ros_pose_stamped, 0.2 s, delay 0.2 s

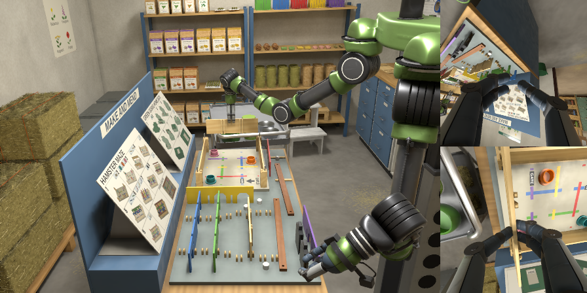R 546 -680 1069, 0 12 -99, 4 99 12, 0, tips 0 -8 144, 12 9 146, -12 9 146. L 405 466 1119, 46 -50 -73, 67 74 -8, 13, tips 0 15 146, 12 -14 146, -12 -15 147. Base. Camera 581 1106 1710, 2 -91 -40, -100 0 -4
right_pose: {position: {x: 0.5456, y: -0.6801, z: 1.0692}, orientation: {x: -0.020, y: -0.998, z: -0.062, w: 0.003}}
right_gripper: {position: 0.0000}
right_thumb: {thumb_x: 0.0000, thumb_y: -0.0075, thumb_z: 0.1439}
right_index: {index_x: 0.0115, index_y: 0.0086, index_z: 0.1458}
right_middle: {middle_x: -0.0115, middle_y: 0.0086, middle_z: 0.1458}
left_pose: {position: {x: 0.4051, y: 0.4659, z: 1.1191}, orientation: {x: 0.324, y: 0.873, z: -0.165, w: 0.327}}
left_gripper: {position: 0.0125}
left_thumb: {thumb_x: 0.0000, thumb_y: 0.0152, thumb_z: 0.1455}
left_index: {index_x: 0.0115, index_y: -0.0143, index_z: 0.1464}
left_middle: {middle_x: -0.0115, middle_y: -0.0145, middle_z: 0.1467}
base: {forward: 0.0000, left: 0.0000, turn_left: 0.000}

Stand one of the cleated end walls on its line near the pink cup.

right_pose: {position: {x: 0.5461, y: -0.6802, z: 1.0489}, orientation: {x: -0.020, y: -0.997, z: -0.070, w: 0.001}}
right_thumb: {thumb_x: 0.0000, thumb_y: 0.0226, thumb_z: 0.1239}
right_index: {index_x: 0.0115, index_y: -0.0192, index_z: 0.1289}
right_middle: {middle_x: -0.0115, middle_y: -0.0193, middle_z: 0.1288}
left_pose: {position: {x: 0.4051, y: 0.4658, z: 1.1191}, orientation: {x: 0.323, y: 0.872, z: -0.165, w: 0.327}}
left_gripper: {position: 0.0131}
left_thumb: {thumb_x: 0.0000, thumb_y: 0.0151, thumb_z: 0.1453}
left_index: {index_x: 0.0115, index_y: -0.0153, index_z: 0.1468}
left_middle: {middle_x: -0.0115, middle_y: -0.0149, middle_z: 0.1469}
base: {forward: -0.0002, left: -0.0002, turn_left: 0.000}
